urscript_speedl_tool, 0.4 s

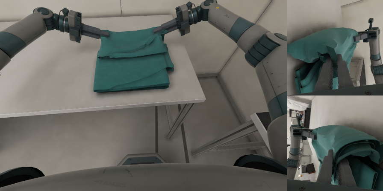R 67 392 645, -92 38 -8, 38 92 5, 11. L -192 391 613, 92 38 11, 38 -93 2, 10. Base. Head -3 57. Camera 493, 0 84 54, 100 0 0

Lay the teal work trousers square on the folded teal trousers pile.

speedl(in_tool([0.015, 0.046, 0.013, 0.12, 0.00, -0.12]), a=5) # right
rq_move(242) # right
speedl(in_tool([0.015, -0.043, 0.019, -0.10, 0.01, 0.11]), a=5) # left
rq_move(244) # left
set_base([0.000, 0.000, 0.000])
set_head([0.00, 0.00])
